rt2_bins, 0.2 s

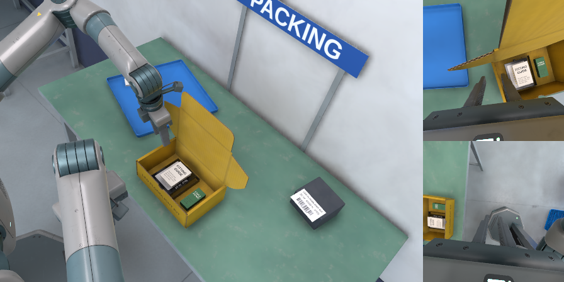R 331 -264 1058, 2 -6 -100, -96 -28 0, 26. L 600 60 918, 19 1 -98, 12 -99 1, 45. Base. Camera 308 -636 1827, 37 52 -77, 89 -45 12

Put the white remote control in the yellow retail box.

0 128 128 128 128 128 128 203 125 165 127 128 128 119 149 128 128 128
